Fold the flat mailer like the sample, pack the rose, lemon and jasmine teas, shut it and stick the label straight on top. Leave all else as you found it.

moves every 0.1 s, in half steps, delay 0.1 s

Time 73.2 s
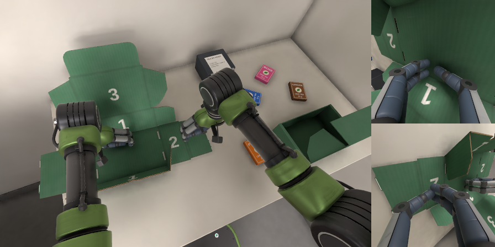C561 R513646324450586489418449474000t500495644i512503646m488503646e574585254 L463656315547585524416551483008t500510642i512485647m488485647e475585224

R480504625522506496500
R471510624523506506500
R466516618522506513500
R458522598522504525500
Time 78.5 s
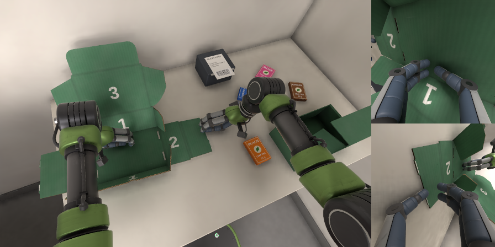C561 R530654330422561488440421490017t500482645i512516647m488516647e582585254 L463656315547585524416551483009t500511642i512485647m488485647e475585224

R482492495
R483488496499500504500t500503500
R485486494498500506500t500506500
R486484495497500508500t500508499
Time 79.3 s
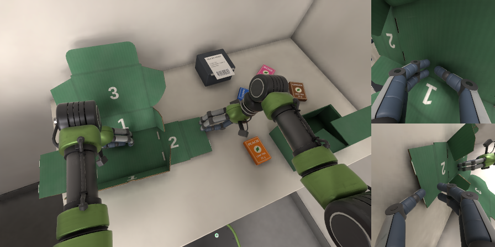C561 R530650329420559487442419490022t500477648i512516647m488516647e583586253 L462655315547585523416551482009t500511643i512485647m488485647e475585224

R479484495498500510500t500513496
R476484495
R476486495499500509500t500504499
R481490496t500499501
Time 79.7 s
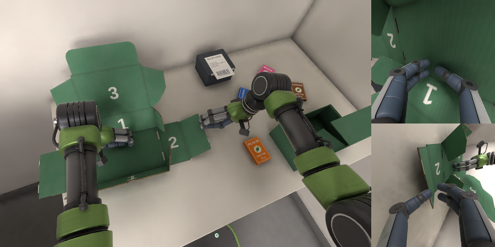C561 R528646329418555487446417491007t500492642i512516647m488516647e583586252 L462655315547585524416551483009t500511643i512485647m488485647e475585224

Rt500495503
Rt500493504
R490502500499500502500t500491504
R490504500t500489504
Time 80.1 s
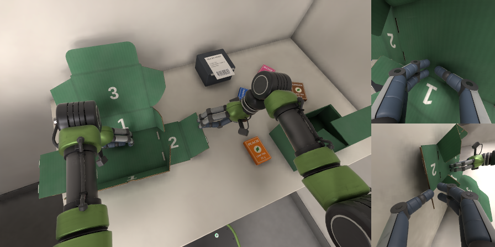C561 R527645328416553487447415491007t500492642i512516647m488516647e583586252 L462655315547585524416551483009t500511643i512485647m488485647e475585224

Rt500488504
Rt500489504
Rt500490504
R485502497t500491504
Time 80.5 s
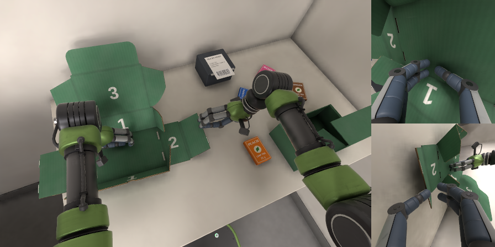C561 R528645329416553487447415491014t500485644i512516647m488516647e583586252 L462655315547585524416551483010t500512643i512485647m488485647e475585224

R479496495499500504500
R475490494498500506500
R469488493497500508500
R477490494497500508500t500498502
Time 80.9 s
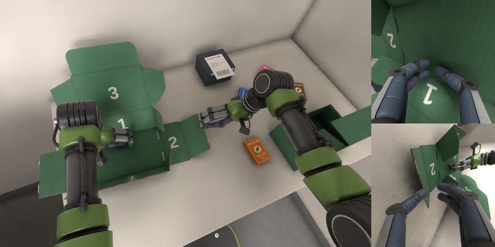C561 R527643328416553487448415491019t500480646i512516647m488516647e583586252 L463655315547585524416551483010t500512643i512485647m488485647e475585224

R500500503t500498502
R525516510499500502500t500497502
R534544514502500494500t500498501
R531560512503500485500t500500499
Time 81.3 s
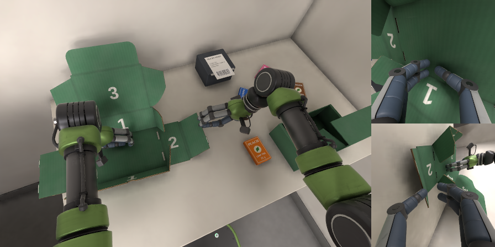C561 R528643329415551486450414492020t500479648i512516647m488516647e583586253 L462655315547585524416551483009t500511643i512485647m488485647e475585224

R519560508504500481500t500503498
R503546502503500482500t500504498
R487528498
R476514493
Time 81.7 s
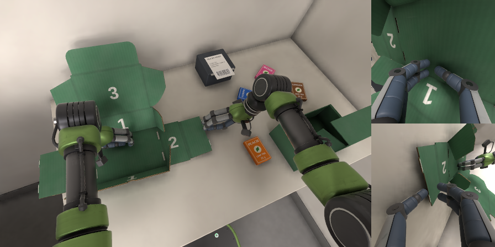C561 R532653330420559487442419490017t500482646i512516647m488516647e583585254 L462655315547585524416551482009t500511643i512485647m488485647e475585224

R464504489
R459492486
R459470486
R463446486
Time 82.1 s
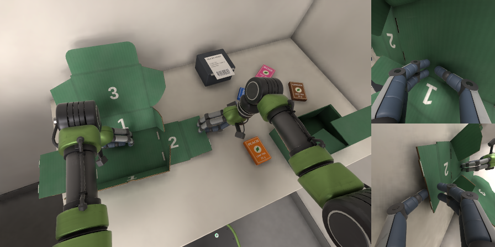C561 R526653328421560487441420490016t500483646i512516647m488516647e582586253 L462655315547585524416551483009t500511643i512485647m488485647e475585224

R463426486500500503500
R457416484499500504500
R447414482498500506500
R436416479498500506500
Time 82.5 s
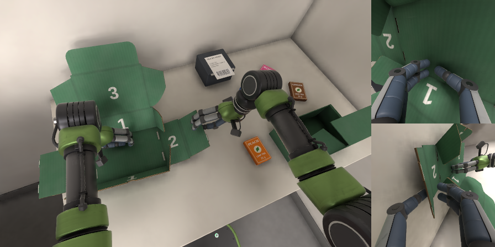C561 R520640326420559487442419490017t500482646i512516647m488516647e581586250 L462655315547585524416551483009t500511643i512485647m488485647e475585224

R424424476
R414434473t500502499
R406448470
R401462470
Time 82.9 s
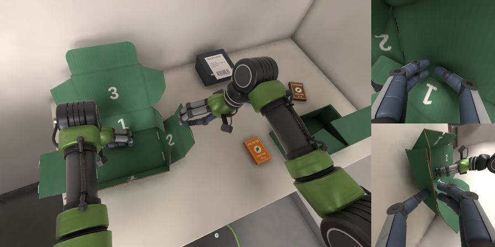C561 R507627322419557487443418491016t500483646i512516647m488516647e579586250 L462655315547585524416551483009t500511643i512485647m488485647e475585224

R401480470
R406494470
R415506474m500498499
R430506478498500499500i500498499m500496498
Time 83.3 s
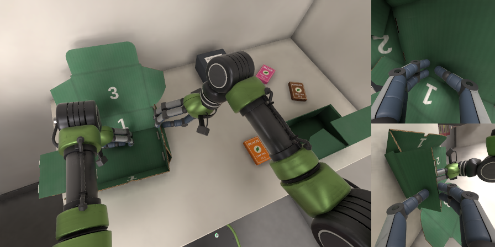C561 R491624316419557487443418490018t500483645i512518647m488519648e574585252 L462655315547585524416551483009t500511643i512485647m488485647e475585224

R448488483501500496500
R462464488501500491500m500499499
R465442490503500485500
R466444493504498481500t500500501m500501501 L509518491
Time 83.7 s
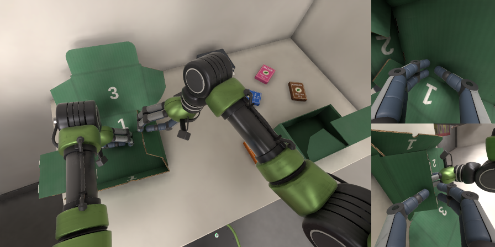C561 R483621313421560488441420490015t500484645i512516646m488515646e570584254 L462655315547585524416551483009t500511643i512485647m488485647e475585224

R468472500507496480500 L520488499
R475506504507496480500 L528466502
R480528508507494483500t500499500 L523462502
R485528507508496486500 L512470501t500522503
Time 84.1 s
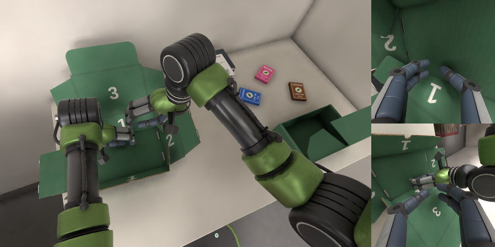C561 R478617314429569488432428486015t500484646i512516646m488516647e564582257 L465651316547585522416551482028t500530648i512485647m488485647e476586223

R492518501507496490500 Lt500509501
L502492497t500496500
Lt500479498
R502500497500500500500 Lt500475497
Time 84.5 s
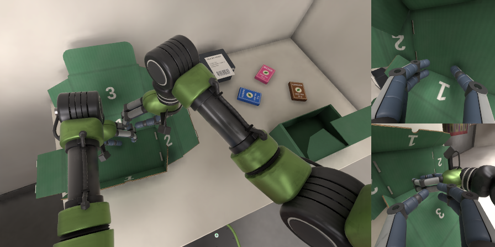C561 R476620314433574489428432483016t500483646i512516646m488516647e562581258 L466649316547585522416551482039t500541650i512485647m488485647e476586223

Lt500479496
hold
hold
Lt500498499
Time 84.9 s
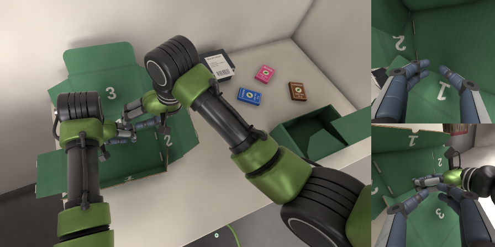C561 R476620314433574489428432483016t500483646i512516646m488516647e562581258 L466649316547585522416551482015t500517646i512485647m488485647e476585223

R505500496 L503500500
hold
hold
hold
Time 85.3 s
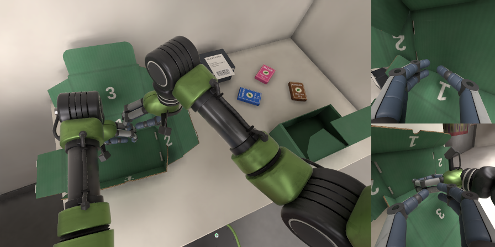C561 R476620314433574489428432483016t500483646i512516646m488516647e562581258 L466649316547585522416551482014t500516645i512485647m488485647e476585223

R489522505507496490500t500502500i500499500m500498500 L484468481t500499500i500502499m500503499
R478546511513492478500t500503499i500498500m500497499 L462438461500500497500t500495500i500506499m500506499
R466568513517488468500t500501500i500501500m500499500 L435434439498498496500i500505500
R464580513517488468500i500499500 L417452427497496493500t500495500i500504500m500505500
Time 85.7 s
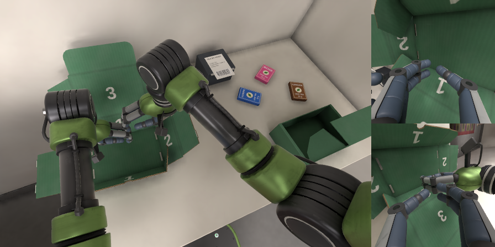C561 R474627316441580491423441476013t500485645i512515646m488515647e557579260 L461641311548585522417552482006t500512645i512489646m488489646e476586220

R469594510516492474500 L404468420497496493500t500495500i500504500m500504500
R477604505510496483500i500499500 L401474418497496493500t500495500i500505500m500504500
R486612500507498490500 L405476416497496493500t500495500m500504500
R492610497 L411480411496496495500t500497499i500502499m500503499
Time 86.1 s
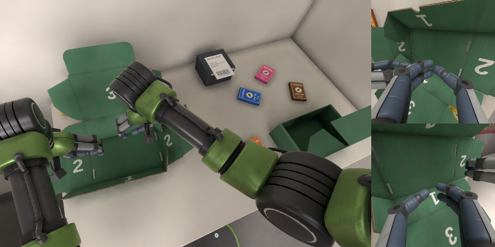C561 R469644317452588494417453470013t500484646i512514646m488515647e549574263 L444636298551583523420555479000t500507645i512494647m488494646e474587215

R498584496 L432484398496496492500t500487493i500510495m500510495
R504554498 L457490384496496492500t500477486i500518490m500519490
R507532500 L481498374496496492500t500475484i500520489m500520489
R511528498 L497508373496496495500t500483490i500514493m500515493
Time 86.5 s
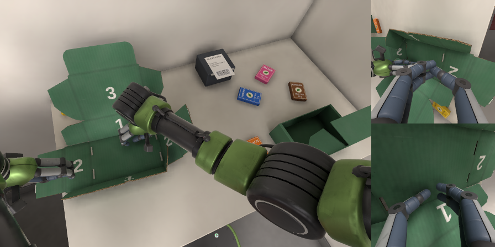C561 R468655317453588495417453469010t500488644i512514646m488515647e546573265 L435634282554581522422558476000t500501643i512497644m488498645e475587210

R508526499t500495502 L502536386496494495500t500491495i500508497m500509496
R505520496t500491504 L501566408495496494500t500497498i500503499m500503499
Rt500487506 L499596450496496495500t500503501i500498501m500499501
Rt500484507 L498606486498498496500t500503501m500498501
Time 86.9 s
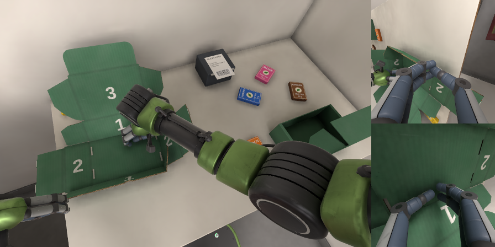C561 R469657318452588495417453469003t500494641i512514646m488515647e546572265 L434643262557579522426561472000t500503643i512496645m488497646e483588201

Rt500482507 L499580504
Rt500480508 L498542506m500499500
Rt500478508
Rt500476508
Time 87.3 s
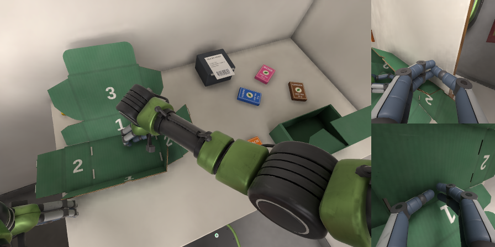C561 R469656318452588495417453469004t500493642i512514646m488515647e546572265 L434654263557579522427562472000t500504644i512496646m488496646e482588202

Rt500475508
Rt500473508
Rt500472508
Rt500471508
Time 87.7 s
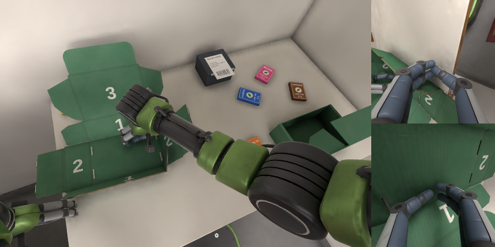C561 R469656318452588495417453469006t500491642i512514646m488515647e546572265 L434654263557579522426561472000t500504644i512496646m488496646e482588202

Rt500469508 L500498503
Rt500469508
Rt500469507
Rt500468507 L499500502
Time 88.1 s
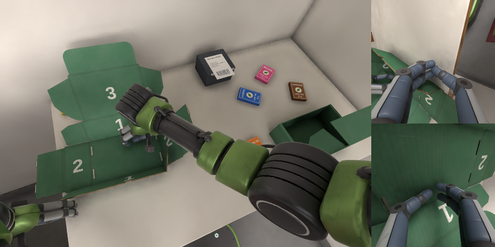C561 R469656318452588495417453469008t500490644i512514646m488515647e546572265 L434653263557579522426561472000t500504644i512496646m488496646e482588202

R505524496498500499500t500468507
Rt500467507
hold
Rt500466506 L491500520
Rt500465506 L474502550
Rt500465506 L465496573498502499500
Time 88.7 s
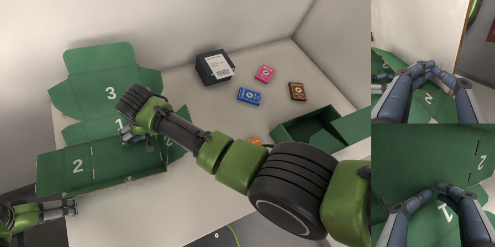C561 R468655318452587495418453469009t500488644i512514646m488515647e546572266 L433653266557579523426561472000t500504644i512496646m488496646e480588204

Rt500465506 L470486584498504499500
L483478583500506500500
Rt500465506 L500476583500508500500
Rt500464505 L518480579500508500500
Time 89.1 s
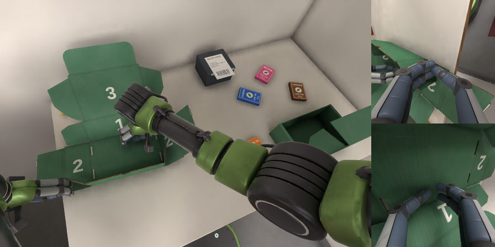C561 R468655317452588495417453469010t500488644i512514646m488515647e546572265 L429651279558579520426562474000t500504644i512496646m488496646e471587213

L536486570500508500500i500501500
L547492558500506500500
L552496544500508500500
L553502532500508500500
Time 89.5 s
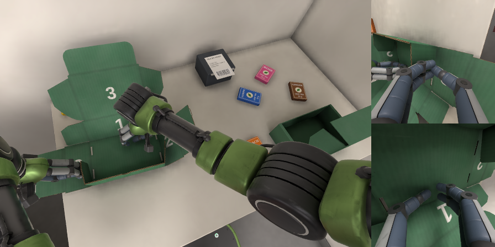C561 R468655317452588495417453469010t500487644i512514646m488515647e546572265 L436649290559579517424562477000t500504644i512497646m488496646e470586217

L552504520500508500500
L552508510500508500500i500499500m500501500
L550510501500508500500m500501500
L547510496m500501500
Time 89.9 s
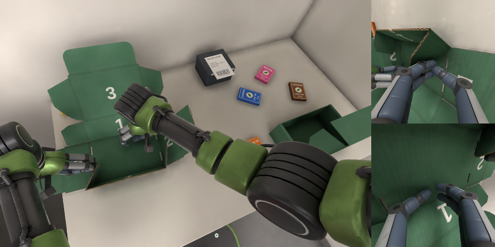C561 R468655317452588495417453469010t500487644i512514646m488515647e546572265 L443649292560579515423561481000t500505644i512497645m488496646e472586217

L542512488m500499500
L515504493m500499500
L469494505500496500500
L434486510500492500500m500501500
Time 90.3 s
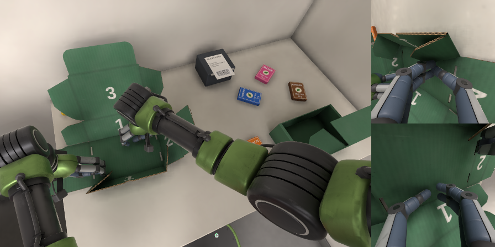C561 R468655317452587495418453469011t500487644i512514646m488515647e546572266 L447650291560579514423561482000t500505644i512496645m488496646e474587214

L420488500500488500500
L420494478500488500500
L421502456500490500500
L417496466498494506500
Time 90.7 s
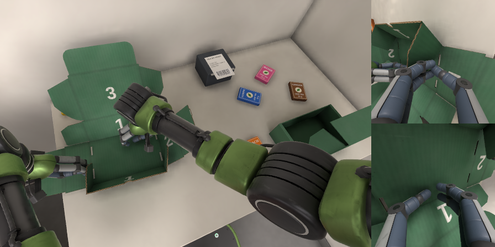C561 R468655317452588495417453469010t500487643i512514646m488515647e546572265 L435649289559579518425562477000t500505644i512496646m488497646e470586217

L410482500495498518500
L409474546496500527500
Rt500465506 L415478582500498527500
L430490602508496523500t500499500i500501500
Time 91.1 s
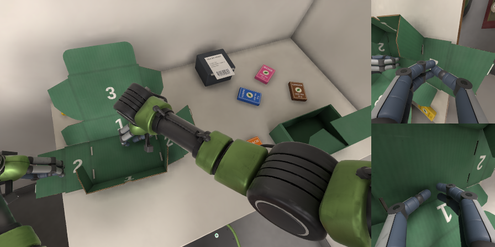C561 R468655317452588495417453469011t500487644i512514646m488515647e546572266 L418646292549585518419552475000t500505644i512496646m488497646e463584223

L439498614513494519500
L449506618518494513500
L456512621524494505500
L470520616530496496500
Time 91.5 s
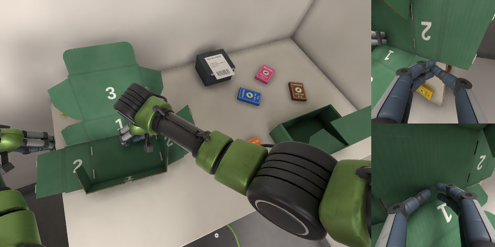C561 R468655317452588495417453469011t500487644i512514646m488515647e546572265 L409646309542587526415548477000t500504644i512496646m488497646e457580232

L489528602532498489500
L511536581535500481500
L530540558536504477500
L541534512531504478500
